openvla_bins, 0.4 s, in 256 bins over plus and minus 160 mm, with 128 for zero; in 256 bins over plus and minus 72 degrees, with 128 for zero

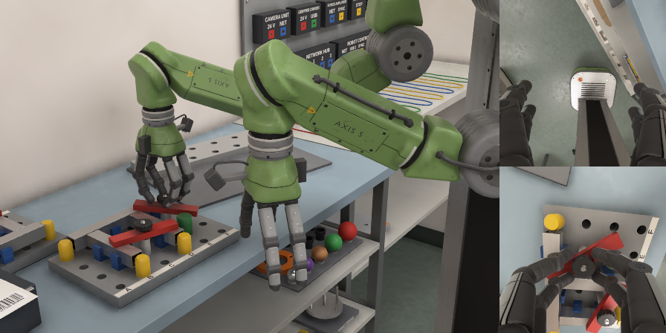R -165 56 1245, 2 93 38, 84 19 -51, 23, tips 18 -19 147, 18 19 147, -18 20 147, -18 -20 147. L 31 120 905, 2 93 38, -26 -36 90, 126, tips 18 74 147, 18 -74 147, -18 -74 147, -18 74 147. Base. Camera 606, -2 -93 -38

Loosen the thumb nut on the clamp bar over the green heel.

128 128 128 130 207 160 46 128 128 128 128 128 128 128 128 128 128 128 128 128 128 128 128 128 128 255 128 128 128 128 128 128 128 128 128 128 128 128 128 128 128
